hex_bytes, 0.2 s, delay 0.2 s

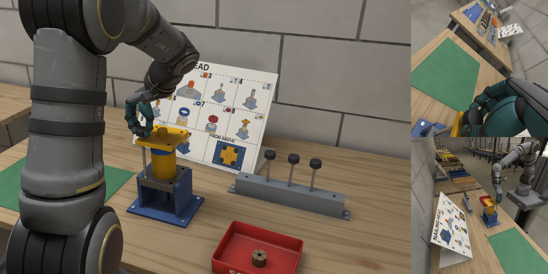R -139 380 745, 1 100 2, -78 0 63, 20, tips 14 22 104, 21 54 106, 4 54 105. Base. Camera 605, 0 47 88, 100 0 0

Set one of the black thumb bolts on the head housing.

800800800811818B74F03800800800800800800800800800800800800
